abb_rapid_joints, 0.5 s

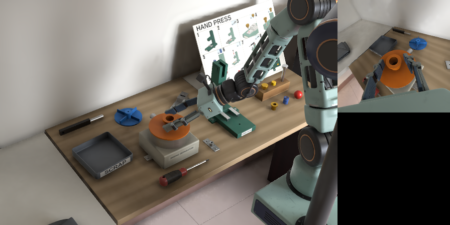R joints 20 25 16 137 113 39 18, 506 140 914, 54 60 -58, 74 -67 0, 66. Torso joints 309. Base. Camera -466 935 1949, 61 -49 -63, -61 -79 3
MoveAbsJ [19.9,25.3,16.1,136.7,113.0,38.9,18.1], vmax, fine, tool0;
g_MoveTo 66.4;
Set_torso [309.4];
Set_base [0.0,0.0,0.0];

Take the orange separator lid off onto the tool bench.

MoveAbsJ [19.0,23.4,16.5,136.2,111.6,35.1,21.5], vmax, fine, tool0;
g_MoveTo 26.5;
Set_base [0.0,-0.2,0.0];
